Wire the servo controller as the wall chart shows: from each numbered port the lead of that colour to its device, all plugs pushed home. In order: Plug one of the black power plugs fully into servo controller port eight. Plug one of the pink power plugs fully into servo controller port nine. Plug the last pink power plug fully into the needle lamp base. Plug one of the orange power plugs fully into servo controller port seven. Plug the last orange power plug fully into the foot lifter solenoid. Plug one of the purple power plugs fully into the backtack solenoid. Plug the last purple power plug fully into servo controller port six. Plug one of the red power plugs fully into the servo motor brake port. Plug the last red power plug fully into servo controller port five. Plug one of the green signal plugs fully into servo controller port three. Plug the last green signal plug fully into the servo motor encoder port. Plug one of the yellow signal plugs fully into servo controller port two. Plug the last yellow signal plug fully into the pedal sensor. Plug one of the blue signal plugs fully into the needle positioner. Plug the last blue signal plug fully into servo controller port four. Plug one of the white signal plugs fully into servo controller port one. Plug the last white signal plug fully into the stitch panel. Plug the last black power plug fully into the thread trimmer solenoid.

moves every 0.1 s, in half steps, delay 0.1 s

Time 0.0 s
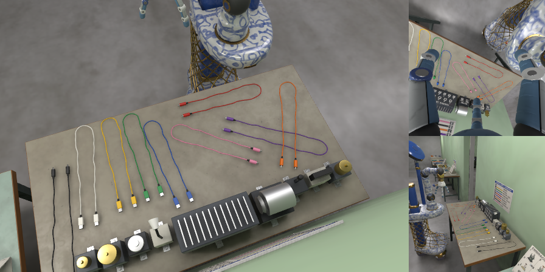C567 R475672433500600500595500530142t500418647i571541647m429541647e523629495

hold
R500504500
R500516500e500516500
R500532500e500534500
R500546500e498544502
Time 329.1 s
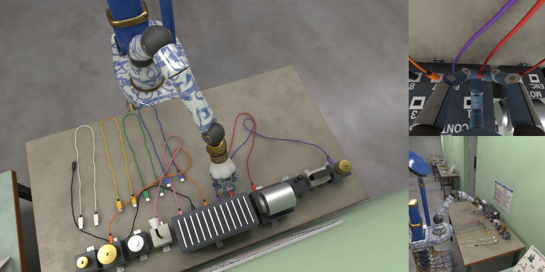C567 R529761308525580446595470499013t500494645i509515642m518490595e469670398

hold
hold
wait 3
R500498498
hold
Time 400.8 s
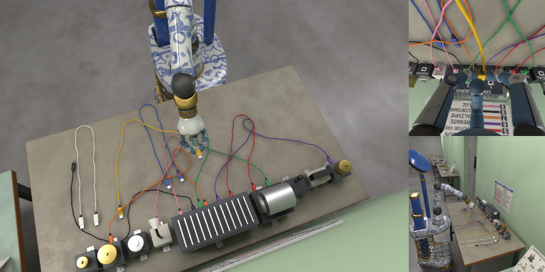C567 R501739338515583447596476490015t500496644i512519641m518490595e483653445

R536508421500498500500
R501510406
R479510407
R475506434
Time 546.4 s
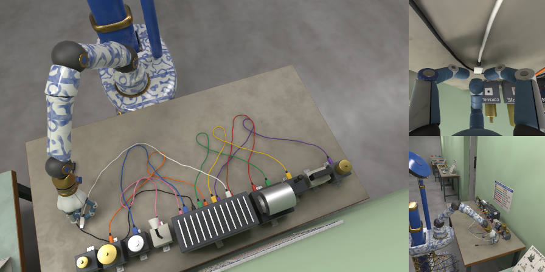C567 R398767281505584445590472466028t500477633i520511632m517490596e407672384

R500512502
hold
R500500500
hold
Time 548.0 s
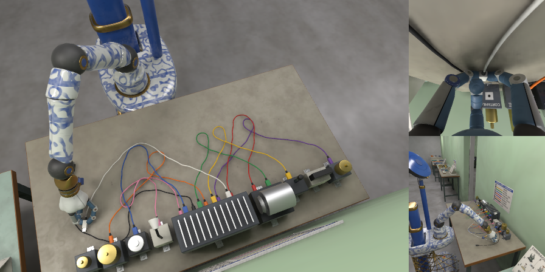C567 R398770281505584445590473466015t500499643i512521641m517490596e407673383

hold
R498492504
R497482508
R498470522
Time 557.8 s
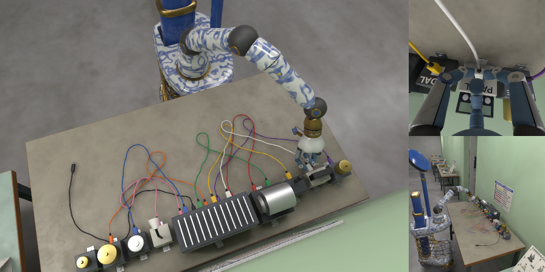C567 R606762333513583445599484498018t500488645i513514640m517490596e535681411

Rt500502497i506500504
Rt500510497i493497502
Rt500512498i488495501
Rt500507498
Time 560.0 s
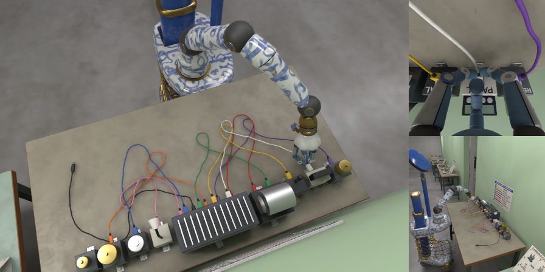C567 R605762337519584449596473491012t500493643i512507646m517490596e531677412

hold
Rt500511491
Rt500512490
Rt500514489
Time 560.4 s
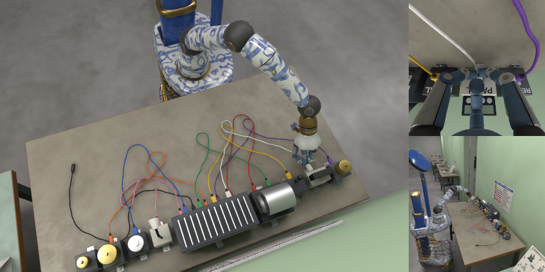C567 R605762337519584450596473491010t500493641i510507646m517490596e531677412

hold
hold
R501496492
R503494490
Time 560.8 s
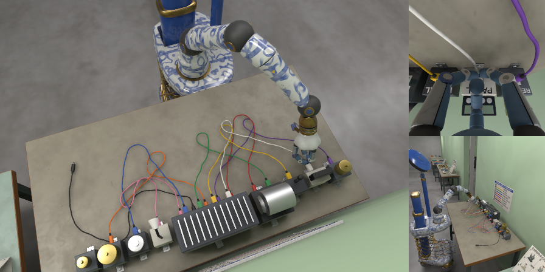C567 R605762337519584450596473491009t500495639i509508646m517490596e531677412

R505494488t500501503
R505498484t500504501
R506500479t500508497
R506500477t500515491
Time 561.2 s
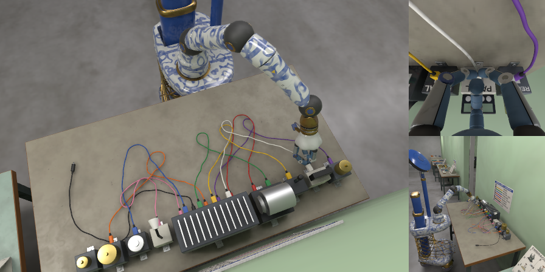C567 R605761337519584450596473491010t500493642i509506646m517490596e531677411

R505502482t500517488
Rt500518488
R502502480
hold
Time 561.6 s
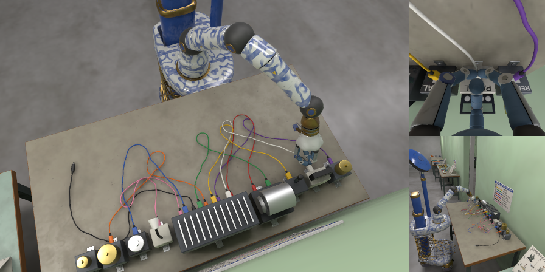C567 R606761336519585450596473491009t500493642i508506646m517490596e532678411

hold
Rt500482500i512507499
Rt500481501i512506499
Rt500482500i512505498
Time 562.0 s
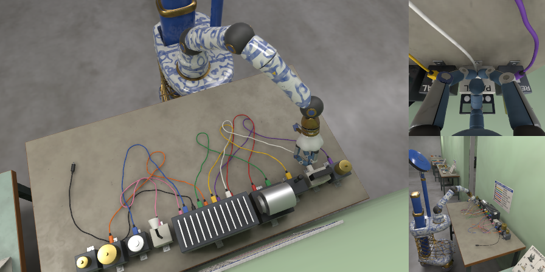C567 R606761335519584450596473491017t500486641i513507645m517490596e532678410

Rt500491500i510508497
Rt500500501i511510497
Rt500503501i515512501
Rt500505500i507504504
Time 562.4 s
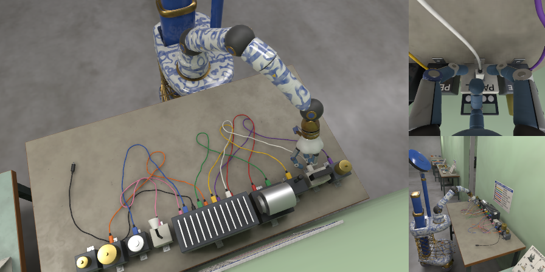C567 R606762333519584449596473491036t500474643i527517642m517490596e532679409

Ri501499504
Rt500503499i497496502
Ri497497501
hold
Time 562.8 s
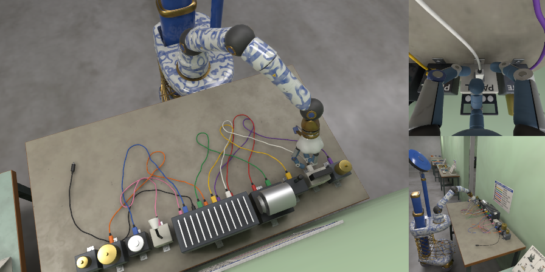C567 R606762333519584449596473491036t500479642i531518646m517490596e532679410

hold
R498490504
R497480510t500501500
R494466521
R488454531
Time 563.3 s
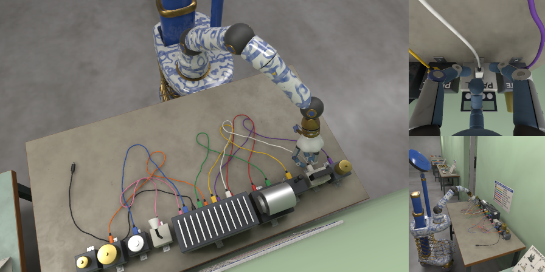C567 R606760335519584449596473491034t500480642i530517646m517490596e531678411

R481448546
R478450556
R480460558
R482472554
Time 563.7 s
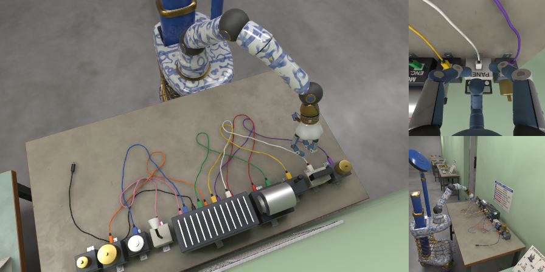C567 R602750343520584449596472491034t500480642i530517646m517490596e526669418

R487486537
R494496521
R499500508
hold
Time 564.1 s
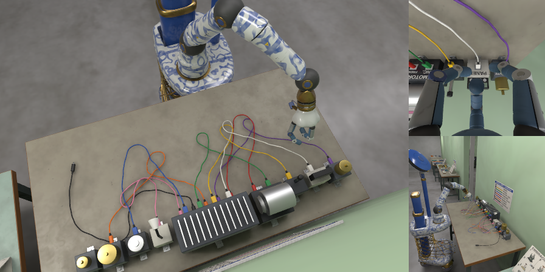C567 R599746352519584449596472491034t500480642i530517646m517490596e523664425

hold
hold
hold
B500496500
B500487500
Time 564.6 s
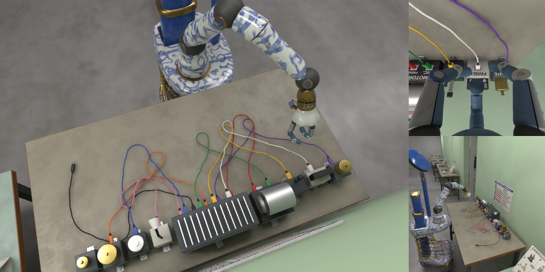C567 R599746352519584449596473491034t500480642i530517646m517490596e523664425

R496500498 B500477500
B500468500
B500460500
B499453500
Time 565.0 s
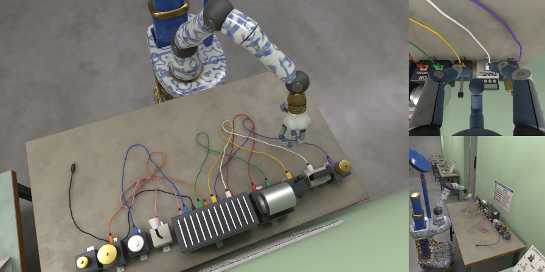C567 R591746349519584449596473491034t500480642i530517646m517490596e514664422

B499447500
B500442500
B500439500
B499437500
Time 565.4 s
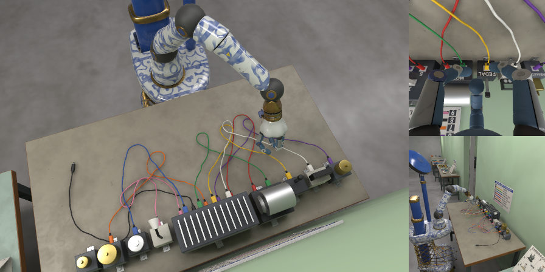C567 R567746340519584449596473491034t500480642i530517646m517490596e493664414

B499436500
B500439500
B500441500
B500446500
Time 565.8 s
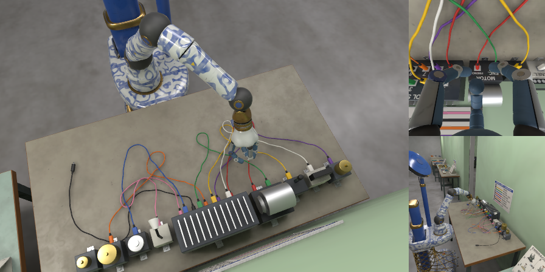C567 R542746331519584449596473491034t500480642i530517646m517490596e468664405

B499451501
B499459500
B500467500
B500476500
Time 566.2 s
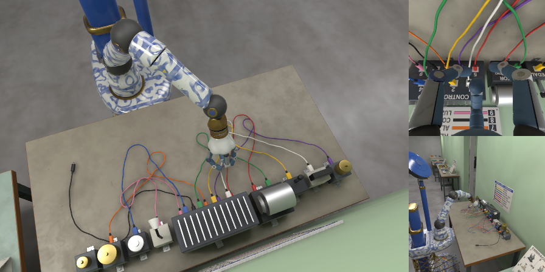C567 R523746325519584449596473491034t500480642i530517646m517490596e448664398

B500485500
hold
hold
hold
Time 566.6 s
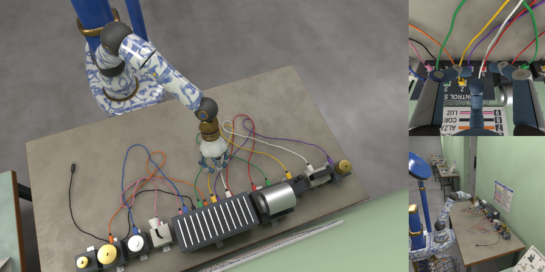C567 R519746323519584449596473491034t500480642i530517646m517490596e442664396

hold
hold
hold
R485488493
R471476486
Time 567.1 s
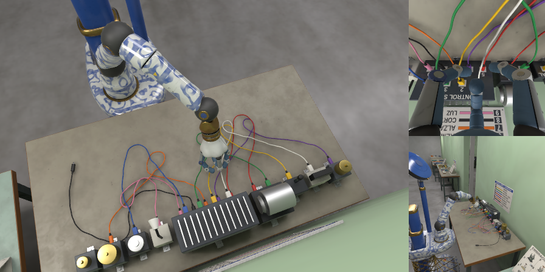C567 R519746323519584449596473491034t500480642i530517646m517490596e442664396

R456466479
R452464476500502500500
R460470481
R475482490
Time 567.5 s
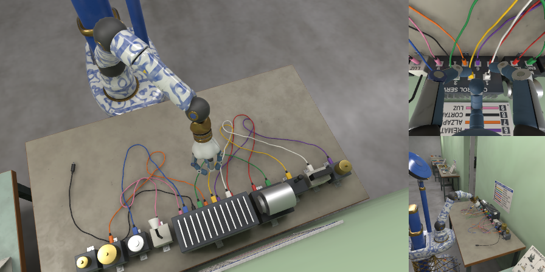C567 R511740319519584449596472490034t500480642i530517646m517490596e436662398

R490492495
R496498498
hold
hold
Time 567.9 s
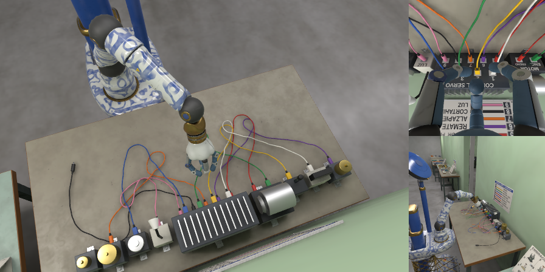C567 R507737318519584449596472490034t500480642i530517646m517490596e434661398

hold
R508506477
R517512457
R520522446
R518526450500500500500
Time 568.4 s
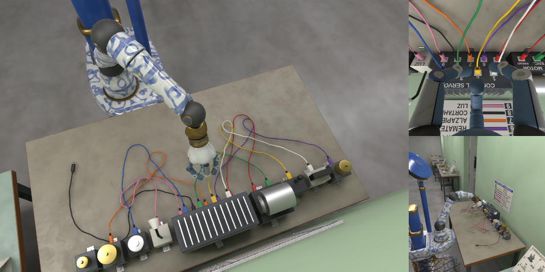C567 R509739313519584449596473490034t500480642i530517646m517490596e436663394

R515528457
R513530465
R508526475
R505520484
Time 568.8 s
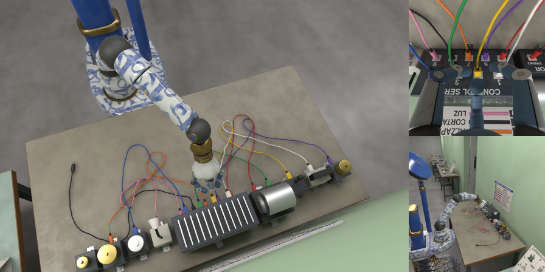C567 R513745304518585450596473490034t500480642i530517646m517490596e441669386

R502510494
hold
R500500500
R500500500
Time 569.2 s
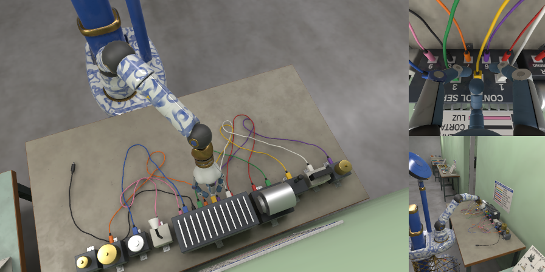C567 R513748302518584450596473490034t500480642i530517646m517490596e442671385

hold
hold
R498502498
R498504496
hold
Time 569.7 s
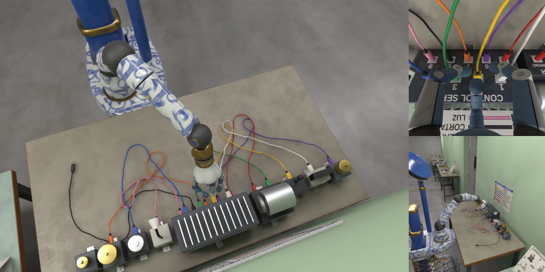C567 R513748302519584449596473490034t500480642i530517646m517490596e442671385

hold
R500500500
hold
Rt500511499i492495500
Rt500516500i486492501
Rt500513500i484491499
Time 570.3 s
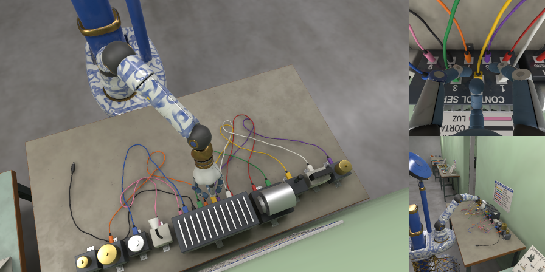C567 R513748302519584449596473490031t500483642i528516646m517490596e442671384

Ri482490496
Rt500509495i481489493
Rt500510492i481489491
Rt500509492i480488488
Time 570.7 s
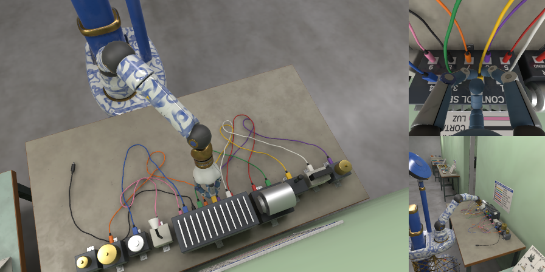C567 R513748302518584450596473490012t500493643i513508646m517490596e442671384

hold
Rt500510492
Rt500512491
Rt500514489
hold
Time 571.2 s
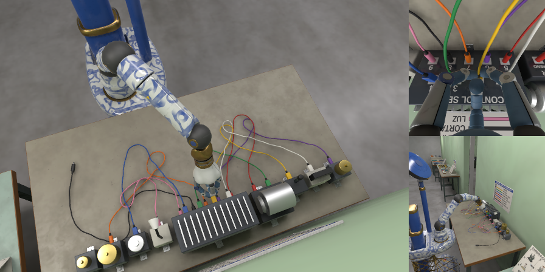C567 R513748302518584450596473490010t500493641i510507646m517490596e442671384

hold
R502496494
R504494494
R505494492
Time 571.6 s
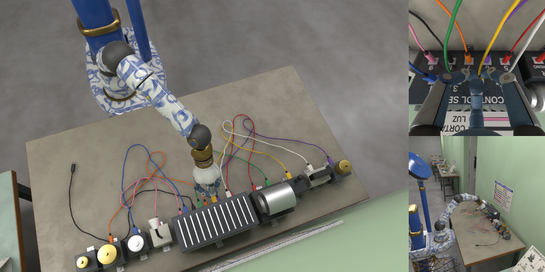C567 R513748302518585450596473490010t500494640i510508646m517490596e442671384

R505496488
R507496485
R507496483t500505501
R507496483t500510498
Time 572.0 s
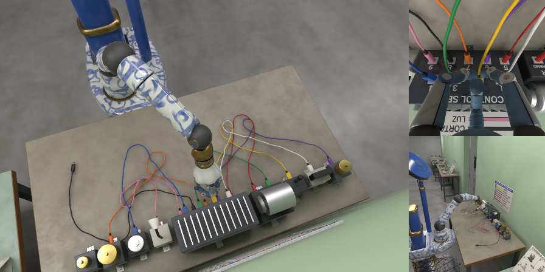C567 R513748302518585450596474490011t500493640i511507646m517490596e443672384

Rt500516493
Rt500522485
Rt500522485
hold
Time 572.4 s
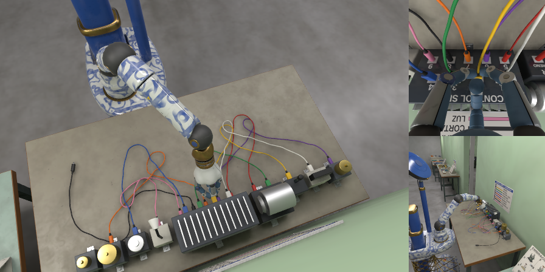C567 R513748302518585450596474489012t500492643i512506646m517490596e443672384

hold
Rt500481500i513507499
Ri511507498
Rt500481500i511508498
Rt500490498i511510497
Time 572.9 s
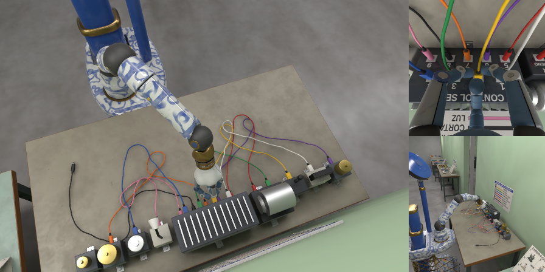C567 R514748300518585450596473490025t500480643i519509645m517490596e443672383

Rt500501499i511507501
Rt500506500i506503503
Rt500507500
R500500500t500504500i499499501
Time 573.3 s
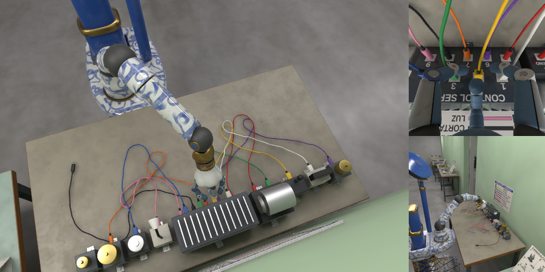C567 R514748300519584449596473490038t500475642i531518645m517490596e443673383

Rt500502500
hold
hold
R498494504
R497486508
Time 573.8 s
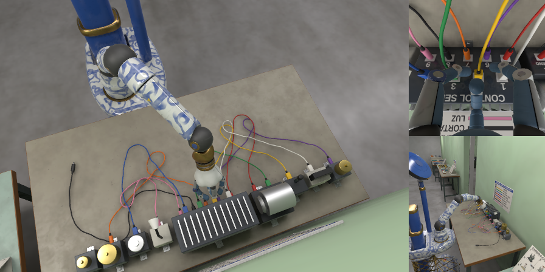C567 R514748300519584449596473490035t500480642i530517646m517490596e443673383

R492476521
R488468531
R482462548
R478464558
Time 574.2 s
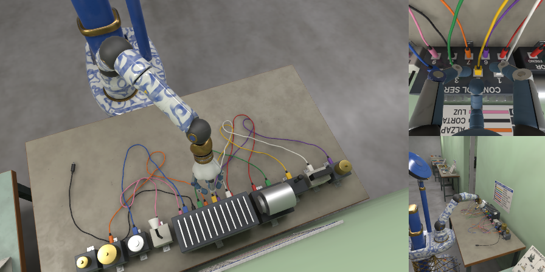C567 R512742305519584449596473490035t500480642i530517646m517490596e441669387

R478472560
R482482554
R487492537
R492496521
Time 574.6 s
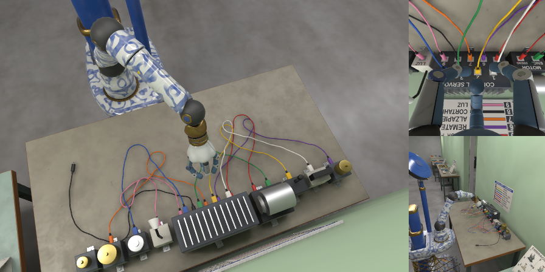C567 R508737317519584449596472490035t500480642i530517646m517490596e435662397

R497500508
hold
R500500502
hold
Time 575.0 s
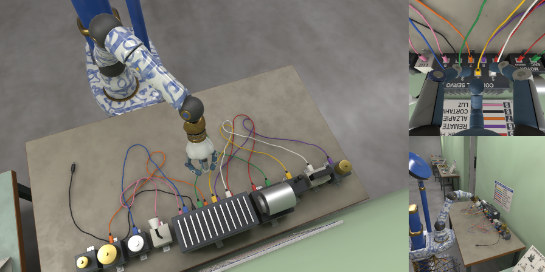C567 R507737318519584449596473490035t500480642i530517646m517490596e434660399

hold
hold
R476502496
R447504490
R420508482
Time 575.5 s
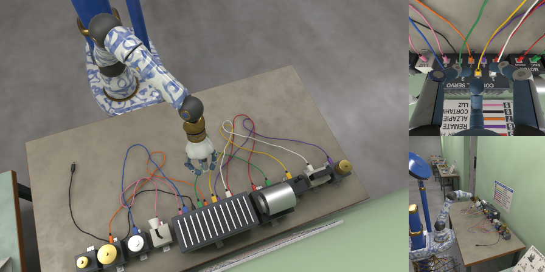C567 R507737319519584449596473490035t500480642i530517646m517490596e433660399

R406514479
R402520475
R408522475
R432520479
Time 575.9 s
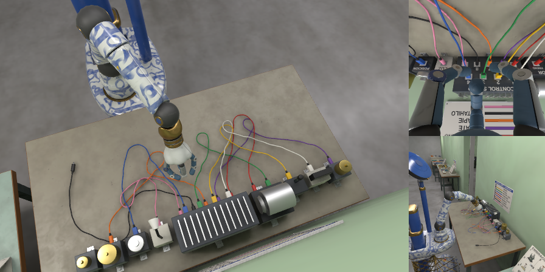C567 R487740314519584449596473490034t500480642i530517646m517490596e425657403

R459514487
R481508493
hold
hold
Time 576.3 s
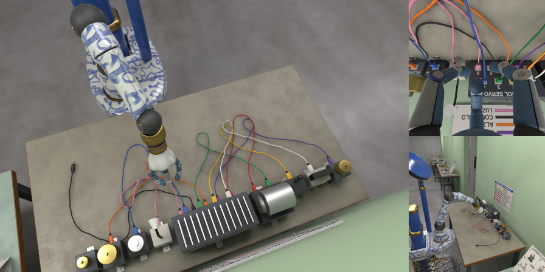C567 R477743311519584449596472490034t500480642i530517646m517490596e422656403

hold
hold
R504508498
R510518493
R515530485
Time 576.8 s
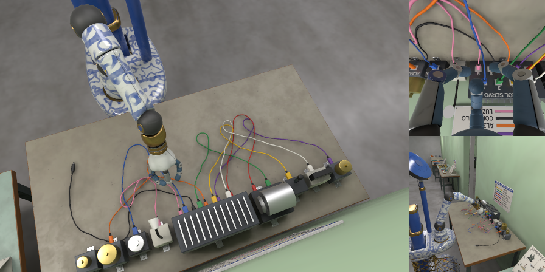C567 R477745310519584449596473490034t500480642i530517646m517490596e422657403

R517536481498500500500
R515540481
R511542481
R509538481
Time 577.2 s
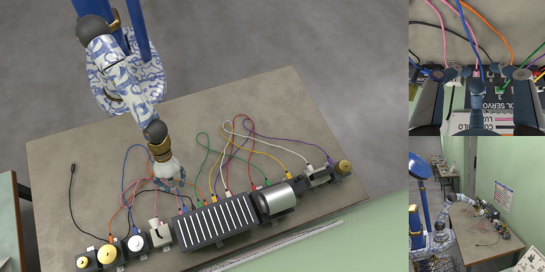C567 R480753307518584449596473490034t500480642i530517646m517490596e426660397

R508532479
R506524475
R506518469
R506510467
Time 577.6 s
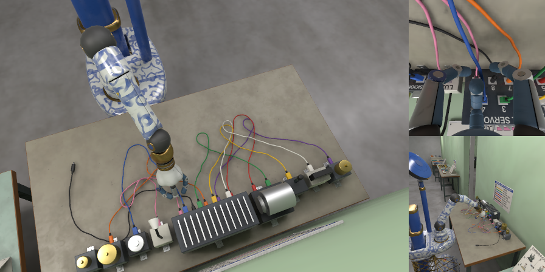C567 R482759302518584449596473490034t500480642i530517646m517490596e429663390

R507504465
R510502467
R510500471
R508500477
